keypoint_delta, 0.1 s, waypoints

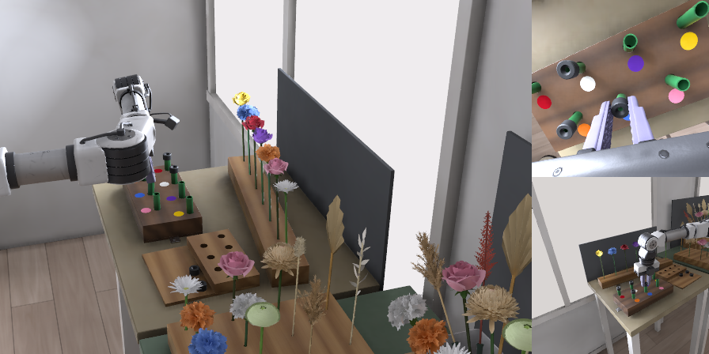R -274 830 1654, 15 99 2, 16 0 -99, 21. Camera 927, 0 45 89, 100 -1 0

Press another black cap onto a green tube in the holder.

R516502502469502475462502516
